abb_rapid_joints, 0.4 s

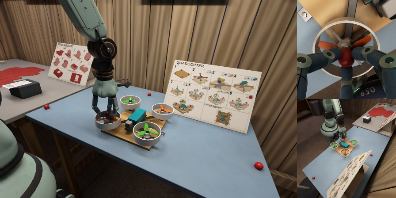R joints 17 5 138 6 27 135, 274 -93 92, 1 0 -100, -93 -37 0, 19, tips 0 -17 146, 15 8 146, -15 9 146. Torso joints 218. Base. Camera -109 -419 406, 83 33 -45, 40 -92 7
MoveAbsJ [17.4,5.2,138.4,6.5,26.6,135.1], vmax, fine, tool0;
g_MoveTo 18.6;
Set_thumb [0.0,-17.3,146.5];
Set_index [14.9,8.5,146.4];
Set_middle [-14.9,9.1,146.1];
Set_torso [218.4];
Set_base [0.0,0.0,0.0];

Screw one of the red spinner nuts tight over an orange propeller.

MoveAbsJ [17.5,5.2,138.5,6.8,26.5,168.4], vmax, fine, tool0;
g_MoveTo 4.1;
Set_thumb [0.0,-8.3,142.4];
Set_index [2.4,1.8,140.0];
Set_middle [-4.0,0.8,140.2];
Set_base [0.0,-0.2,0.0];
